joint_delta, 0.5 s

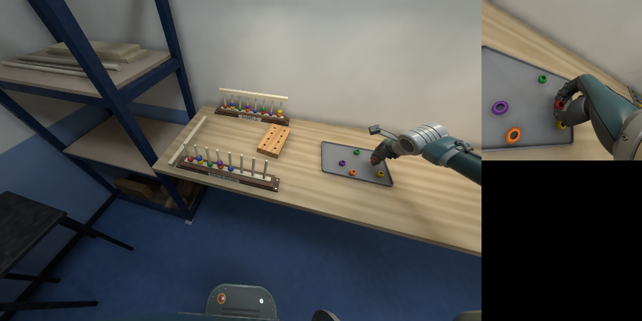R joints 86 75 -97 83 60 -53 53, 576 -516 931, 0 -1 -100, 84 -54 0, 15, tips 15 30 124, 24 60 126, 6 60 125, -10 41 62, -21 40 56. Torso joints 701. Base. Camera 131 -3 1419, 65 4 -76, 5 -100 0

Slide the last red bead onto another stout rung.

R560504523683476374563486t501514496i498492497m500494498r500501496l500501496 T501 B500500500
